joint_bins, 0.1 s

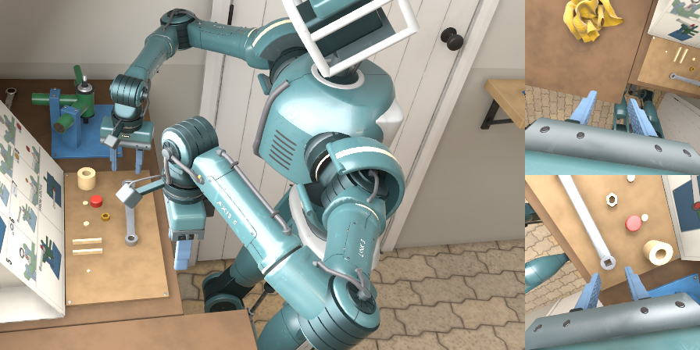R joints 71 49 -80 116 -103 91 -11, 398 -186 61, 0 0 -100, 97 -23 0, 43. L joints 111 66 -81 118 111 -110 57, 355 280 294, 0 0 -100, 1 -100 0, 56. Torso joints 422. Base. Camera 496 950 1040, -27 -72 -64, -96 22 16

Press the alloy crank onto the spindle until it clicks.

126 128 126 129 124 125 123 100 128 128 128 128 128 128 128 129 128 128 128 128
